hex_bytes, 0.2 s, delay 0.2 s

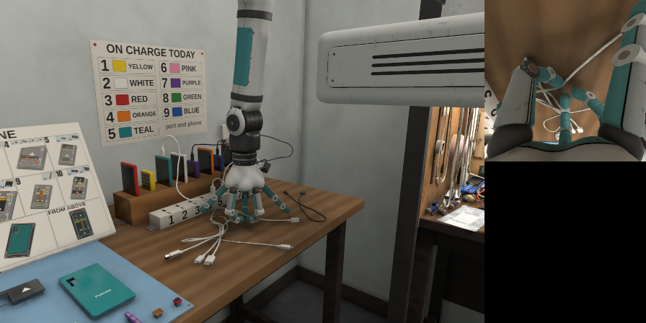R 4 336 774, 0 100 0, -2 0 -100, 21, tips 0 -18 132, 111 -36 131, 11 15 132, -11 15 133, -112 -37 130. Base. Camera 354, 0 23 97, 100 1 0

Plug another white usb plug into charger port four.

7FD7FD746800800800DEA800800800800800800800800800800800800800800800800800800
